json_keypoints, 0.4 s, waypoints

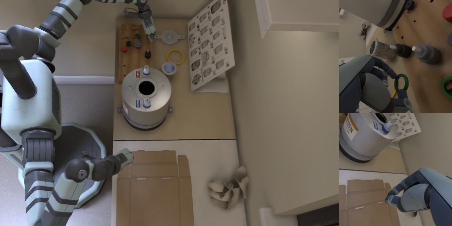R 360 -263 1048, 0 0 -100, 83 56 0, 0, tips 13 37 104, 14 46 105, 5 37 57, -8 35 50. L 551 420 839, 20 4 -98, -20 98 0, 15, tips 14 -19 91, 14 -57 92, 5 -37 55, -8 -34 50. Base. Camera 372 -599 2264, 14 38 -91, 99 -14 9
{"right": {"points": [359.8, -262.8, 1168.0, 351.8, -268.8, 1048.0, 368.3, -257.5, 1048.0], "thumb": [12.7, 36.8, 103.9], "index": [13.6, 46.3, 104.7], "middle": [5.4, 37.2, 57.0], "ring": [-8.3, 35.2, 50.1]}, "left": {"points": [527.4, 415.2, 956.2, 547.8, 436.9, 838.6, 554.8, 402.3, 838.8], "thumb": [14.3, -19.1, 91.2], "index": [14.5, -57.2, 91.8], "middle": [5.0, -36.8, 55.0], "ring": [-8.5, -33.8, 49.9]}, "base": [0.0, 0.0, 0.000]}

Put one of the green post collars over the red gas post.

{"right": {"points": [360.1, -263.1, 1167.8, 351.9, -269.0, 1047.8, 368.7, -257.5, 1047.8], "thumb": [12.6, 39.2, 103.0], "index": [13.8, 43.7, 103.8], "middle": [5.4, 37.2, 57.1], "ring": [-8.2, 35.3, 49.6]}, "left": {"points": [514.9, 353.6, 1022.6, 536.8, 368.4, 905.1, 540.9, 348.1, 905.1], "thumb": [14.2, -23.0, 89.6], "index": [15.3, -51.6, 89.7], "middle": [5.0, -37.7, 52.5], "ring": [-8.5, -35.0, 47.4]}, "base": [-0.1, -0.2, 0.000]}
